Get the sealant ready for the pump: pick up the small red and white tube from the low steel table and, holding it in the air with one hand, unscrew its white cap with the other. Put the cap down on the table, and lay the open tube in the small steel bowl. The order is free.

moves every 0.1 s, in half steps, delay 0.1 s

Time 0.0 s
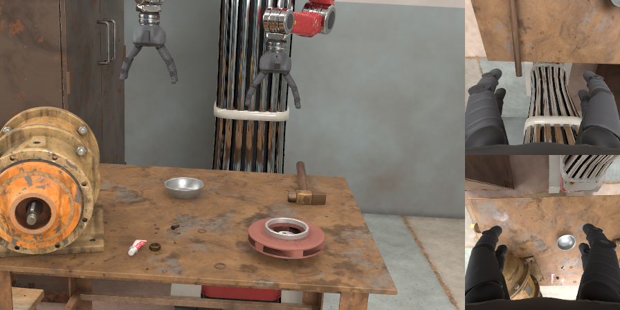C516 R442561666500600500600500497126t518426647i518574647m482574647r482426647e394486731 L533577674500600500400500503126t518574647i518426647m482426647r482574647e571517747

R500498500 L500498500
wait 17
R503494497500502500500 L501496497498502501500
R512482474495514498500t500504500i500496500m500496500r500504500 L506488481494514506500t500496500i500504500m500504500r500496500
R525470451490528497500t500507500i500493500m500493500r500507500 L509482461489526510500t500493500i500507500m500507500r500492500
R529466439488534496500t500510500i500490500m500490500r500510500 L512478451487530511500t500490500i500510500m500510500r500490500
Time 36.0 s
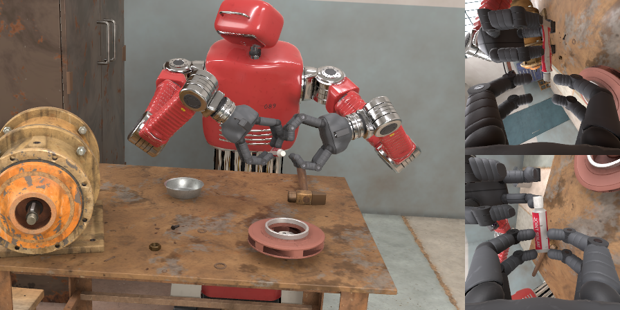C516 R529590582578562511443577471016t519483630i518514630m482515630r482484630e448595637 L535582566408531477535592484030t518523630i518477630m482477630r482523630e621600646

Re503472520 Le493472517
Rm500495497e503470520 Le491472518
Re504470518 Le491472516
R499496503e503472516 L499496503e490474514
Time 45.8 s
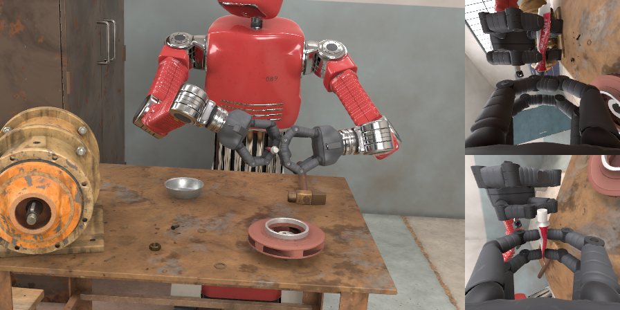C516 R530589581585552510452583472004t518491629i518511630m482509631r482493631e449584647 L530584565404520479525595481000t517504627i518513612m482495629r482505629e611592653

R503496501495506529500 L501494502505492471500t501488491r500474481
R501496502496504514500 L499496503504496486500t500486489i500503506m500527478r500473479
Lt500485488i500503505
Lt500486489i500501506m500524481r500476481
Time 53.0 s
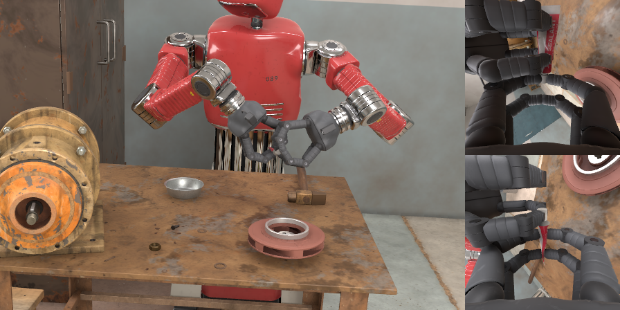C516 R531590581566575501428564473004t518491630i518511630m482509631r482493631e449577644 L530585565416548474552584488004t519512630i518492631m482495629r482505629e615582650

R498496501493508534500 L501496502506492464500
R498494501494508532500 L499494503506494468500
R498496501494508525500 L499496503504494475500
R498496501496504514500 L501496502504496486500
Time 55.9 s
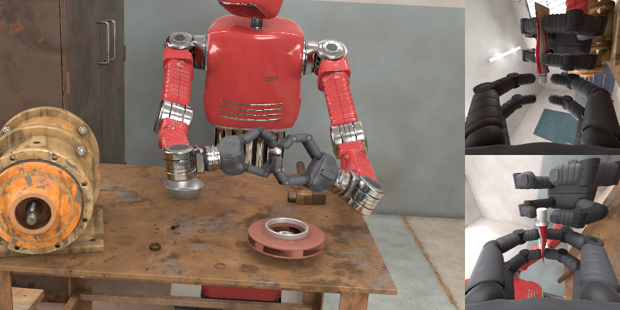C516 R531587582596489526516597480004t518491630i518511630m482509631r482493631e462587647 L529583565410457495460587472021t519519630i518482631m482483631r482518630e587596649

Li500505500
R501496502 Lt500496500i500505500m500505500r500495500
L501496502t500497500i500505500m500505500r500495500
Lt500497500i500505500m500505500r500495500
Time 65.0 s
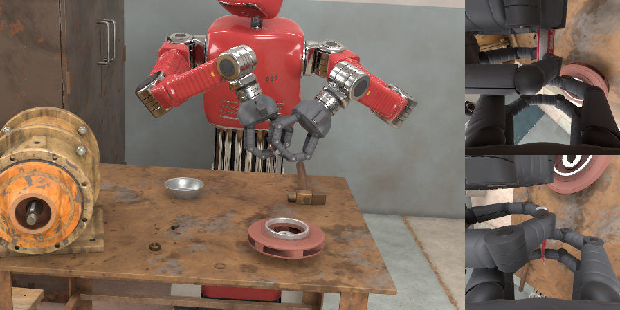C516 R530591581543590492411540477004t520491630i518511630m482509631r482493631e452568641 L530585565435570472574567496005t517511630i518490630m482496630r482506629e614569645

hold
hold
Rt501512493i501481488m501475480r501524482 Lt501491495i499515491m500514491r500486492
R501496502501500497500t501508496i501487493m501480485r501519487 L503496501499502504500t500501500i500501500m500501500r500499500
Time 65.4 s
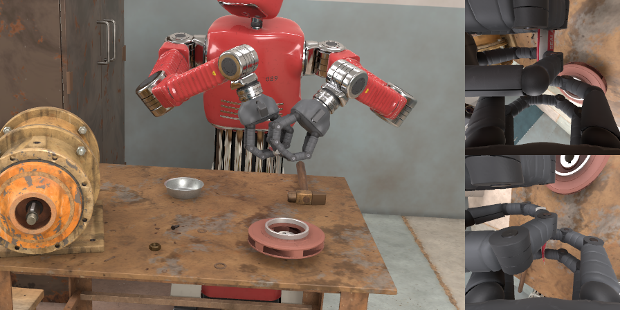C516 R530591581542590492411539477004t517491630i518511630m482509631r482493631e453568641 L530585565436571472575566496005t517511630i518490630m482496630r482506629e614568645

R501496502502498489500t501506497i501490495m501483488r501515489 L503496501498502511500i500499500m500500501r500500501
R501498502503496480500t500505497i501493496m501485490r501513491 L501498502497504520500m500500499r500501500
R499498503506492464500t500504498i501494497m501487491r501511493 L499498503495510534500t500500499i500499499m500500499r500500499
R501496502509488452500t500503498i501495497m501488492r501510493 L501498502493512547500t500501500m500500499r500500499
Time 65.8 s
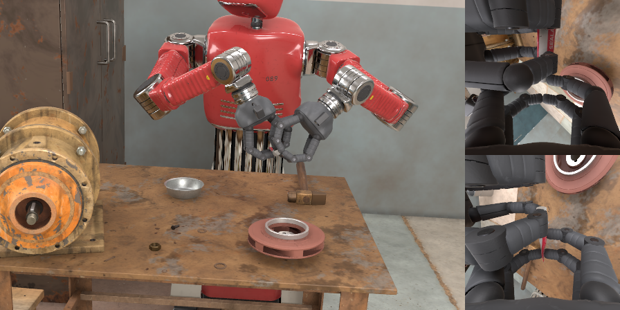C516 R530590581556583497419554476006t518490631i518512630m482509631r482493631e450573642 L530585565424559473563577492008t517512630i518489631m482494631r482508631e616574647

R501498502509486448500t500502499i501496498m501489493r501509494 L501500502491512552500t500505500i500496500m500496499r500504499
R503496501508486446500i501496498m501490493 L501500502490512555500t500509501i500493500m500489500r500510500
R501496502508488444500t500502499i501496498m501491494r501508495 L500500500490514555500t500510501i500494500m500489500
R501496502510488445500t500502499 L500500500490514555500t501504500
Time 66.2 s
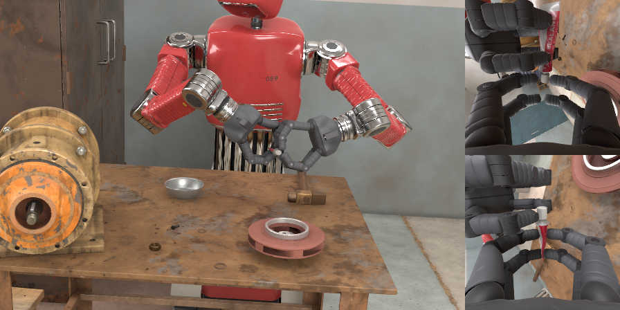C516 R531590582581558507445579474007t518490631i518512631m482509631r482493631e448582646 L530584565407528477532593483018t517519631i518484630m482488630r482513630e615586652

R501496502511486447500i501497499m500492495r501507496 L498500501489512553500t501498500
R501496502508486446500i501497499r501507496 L499502503490512555500t501496500
R501496502508488446500i501497499 L499500503492514554500
R501496502509488448500 L498500501491514552500
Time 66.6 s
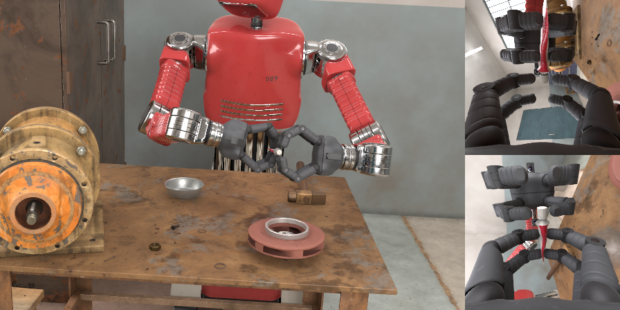C516 R531588582596521518484596476007t518489631i518513631m482509631r482493631e452590649 L530584565402488486491596475021t519519631i518482630m482482630r482518630e603598654

R501498502507488455500 L498498501493510545500
R501496502505492466500t500501499 L498498501493508534500
R501494504504496482500 L499496503496504518500
hold
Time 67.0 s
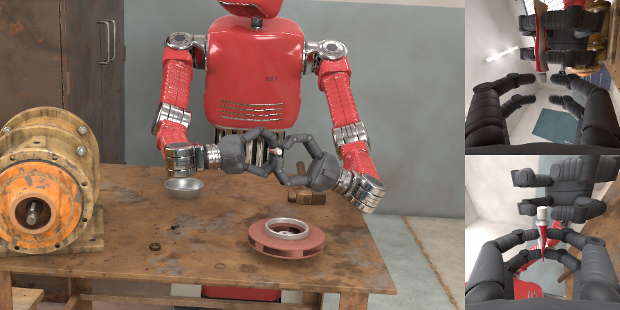C516 R532587582596490526515597481007t518489631i518512631m482509631r482493631e460589648 L530583565409458495461588472020t519518631i518482630m482482630r482518630e589596650

Rt500502499
hold
Rm500493495 Lt500498500i500502500m500502500r500499500
Lt500495500i500505500m500505500r500495500
hold
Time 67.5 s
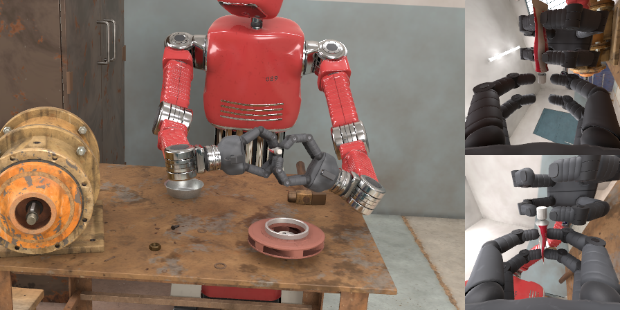C516 R532587583596489526516597482008t518489631i518512631m482509631r482493631e461589648 L530583565410457495460587472020t519518631i518482630m482482630r482518630e588596650

Lt500496500i500505500m500505500r500495500
Lt500497500i500505500m500505500r500495500
Lt500497500i500500499m500505500r500495500
Lt500501500i500499500m500505500r500495500
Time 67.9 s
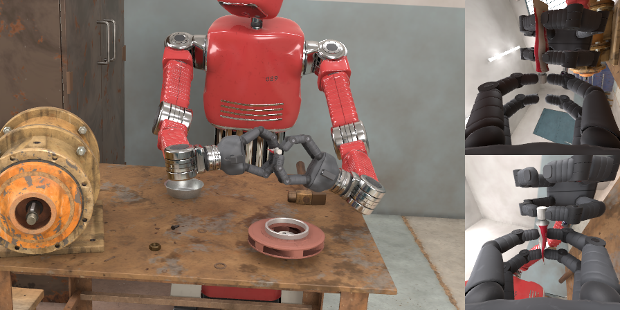C516 R532587582596489526516597482007t518489631i518513631m482509630r482493631e461589648 L530583565410458495461587472010t519513631i518487631m482488630r482512630e588596650

Lm500505500r500495500
Ri500497498m500493496r500506497 Lm500505500r500495500
Lt500493496i500511494m500509494r500491494
Lt500485491i500521487m500518486r500482486
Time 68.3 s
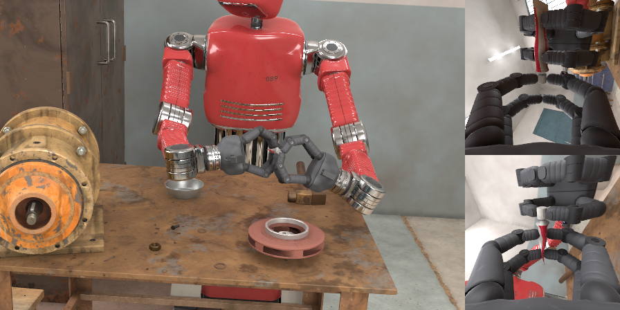C516 R532587582596489526516597482007t518489631i518512631m482509630r482493631e461589648 L530583565410458495461587472012t519514631i518486631m482493631r482507631e588596650

Lt500480487i500527480m500525478r500475478
Rm500493497 Lt500482488
Li500526481
Lm500524481r500476481
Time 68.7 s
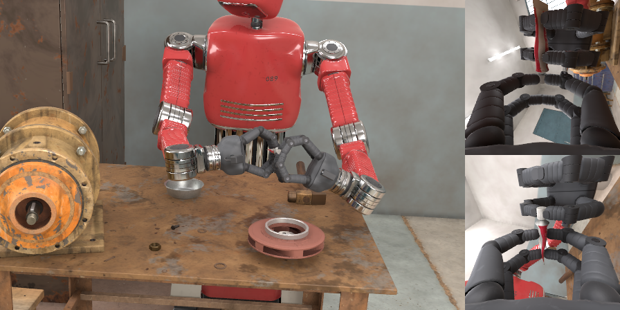C516 R532587582596489526516597482007t518489631i518513630m482509631r482493631e461589648 L530583565410458495461588472004t519509629i518489629m482495629r482505629e588596650

hold
hold
R501498502498502507500 L501496502502498493500
R501498502495504517500 L501494502503496484500e534512511
